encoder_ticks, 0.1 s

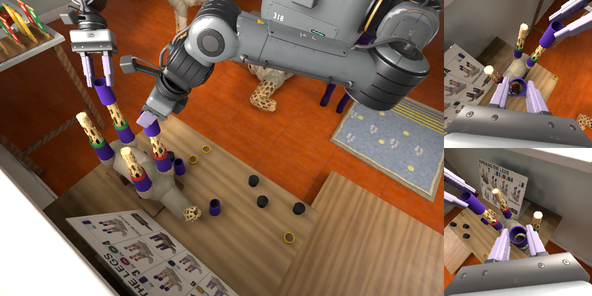R joints 96 68 -85 100 -55 12 -97, 600 -296 392, 50 50 -71, 71 -71 0, 36. L joints 97 8 -83 72 -65 4 -88, 599 -119 392, 24 -52 -82, -90 -43 0, 36. Torso joints 386. Base. Camera 810 251 838, -46 -32 -83, -62 79 3
3138,2821,1077,3186,1423,2182,947,36,3155,2143,1103,2869,1310,2096,1047,36,386,0,0,2048

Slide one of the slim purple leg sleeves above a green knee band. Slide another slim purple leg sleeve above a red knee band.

3075,2829,1062,3193,1487,2156,923,34,3106,2153,1081,2886,1351,2062,1034,33,386,0,0,2048
